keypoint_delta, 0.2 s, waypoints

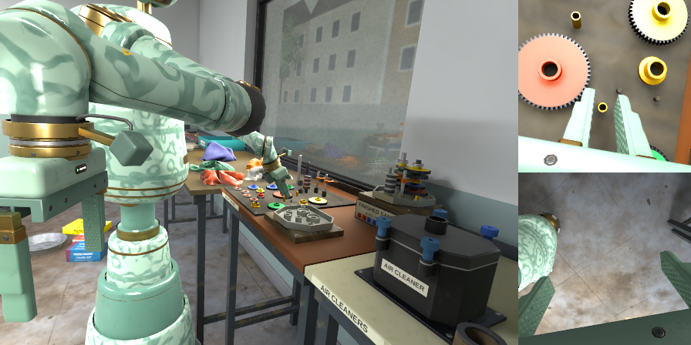R -193 172 270, 0 100 0, 4 0 -100, 110. L 118 307 1050, 45 87 21, 42 0 -91, 22. Base. Camera 338, 1 21 98, 100 -6 0

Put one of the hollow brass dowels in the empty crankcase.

R500499500 L499502500503499500503499500 B500500499
